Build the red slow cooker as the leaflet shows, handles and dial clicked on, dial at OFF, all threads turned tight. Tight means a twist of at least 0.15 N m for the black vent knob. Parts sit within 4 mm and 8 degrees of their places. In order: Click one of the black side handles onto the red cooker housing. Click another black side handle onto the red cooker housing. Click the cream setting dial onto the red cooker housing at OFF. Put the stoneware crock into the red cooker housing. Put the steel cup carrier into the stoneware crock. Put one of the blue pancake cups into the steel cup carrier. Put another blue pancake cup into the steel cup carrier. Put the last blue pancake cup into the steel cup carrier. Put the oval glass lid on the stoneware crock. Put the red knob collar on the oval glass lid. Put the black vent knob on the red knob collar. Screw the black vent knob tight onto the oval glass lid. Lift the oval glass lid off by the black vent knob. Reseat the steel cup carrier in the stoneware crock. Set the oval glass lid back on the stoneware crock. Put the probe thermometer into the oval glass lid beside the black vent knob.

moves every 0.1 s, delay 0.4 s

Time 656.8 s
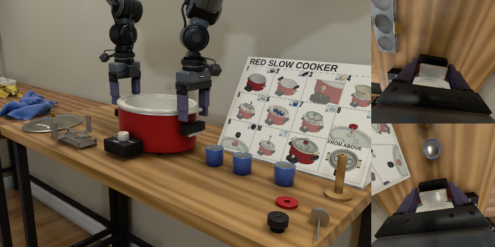C515 R505564501500600500432500427074e526448446 L451564552500600500568500573074e416452602

R525498472e494492468 L459493489e492495508
R530519468e492505470 L452514488500501500500
R533529465e491511472 L448523486
R533530464 L448524486500501501500
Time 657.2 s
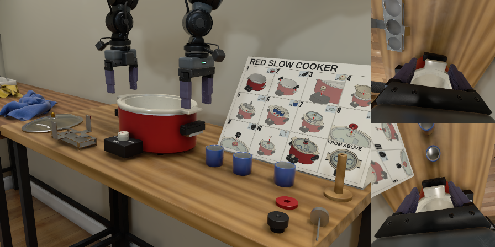C515 R508553498500600500432500427074e526444441 L447552551500600500568500573086e414447604

R532529466 L451523487
R529527469 L454521488500501500500e486532501
R523521476e495510491 L463516491e481532502
R516514484 L474512494e485524501
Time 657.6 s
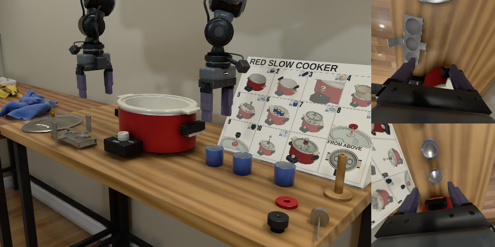C515 R522561484500600500432500427071e522444427 L425558545500600500570500572086e410450607

R510508490 L486507496e490515500
R505504496 L493503498e492510501
Le494506501
R500500500 L499501500
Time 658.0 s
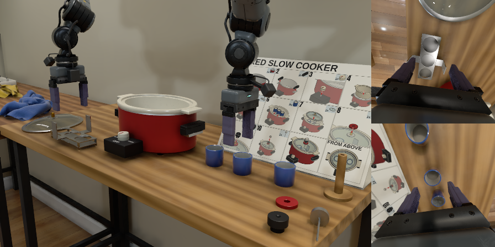C515 R533572471500600500432500427071e520448422 L407566540500600500570500571086e404464608

hold
hold
hold
L501511500e491511500
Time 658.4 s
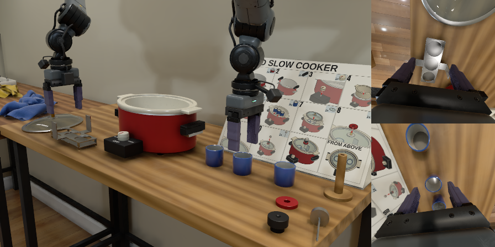C515 R535574469500600500432500427071e519449421 L404568539500600500570500571086e400469608

L501523499500501500500e483522499
L499529499e484522497
L500530500e482522497
L500530500e479523497
L499528500e485518496
